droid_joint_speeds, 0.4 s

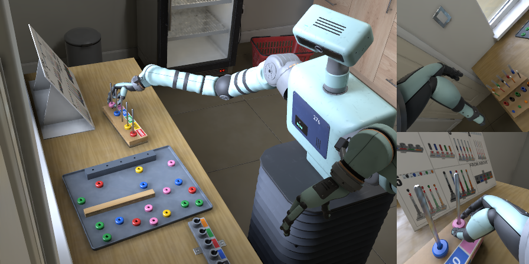R joints 19 47 26 63 64 -48 53, 543 -652 54, 63 32 -71, 46 -89 0, 11, tips 12 23 104, 13 55 105, 5 38 52. L joints 5 104 45 111 134 -108 66, 404 388 426, 0 0 -100, -100 0 0, 81, tips 13 10 103, 18 -89 104, 3 -90 105. Torso joints 208. Base. Camera 889 870 1137, -34 -71 -62, -92 39 6

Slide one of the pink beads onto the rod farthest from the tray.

[0.01, -0.02, -0.01, -0.07, 0.01, 0.06, -0.08, 1.00, 0.000, -0.007, 0.003, -0.001, 0.007, 0.002, 0.000, 0.000, 0.000, 0.00, 0.00, 0.00, 0.00, 0.00, 0.00, 0.00, 0.00, 0.000, 0.000, 0.000, 0.000, 0.000, 0.000, 0.000, 0.000, 0.000, 0.000, 0.000, 0.000, 0.000]
